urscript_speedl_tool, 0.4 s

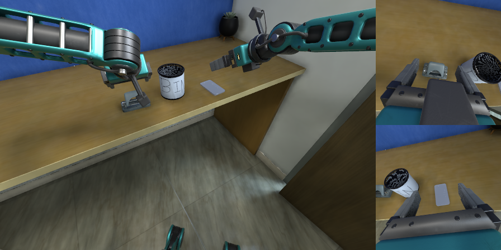R 127 244 536, -44 57 69, 84 0 54, 94. L -180 263 457, -28 68 68, 92 0 39, 94. Camera 371, 0 71 70, 100 0 0

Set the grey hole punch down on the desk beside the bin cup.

speedl(in_tool([0.000, 0.000, 0.000, 0.00, 0.00, 0.00]), a=5) # right
rq_move(0) # right
speedl(in_tool([0.060, -0.001, -0.088, 0.00, 0.00, 0.00]), a=5) # left
rq_move(0) # left
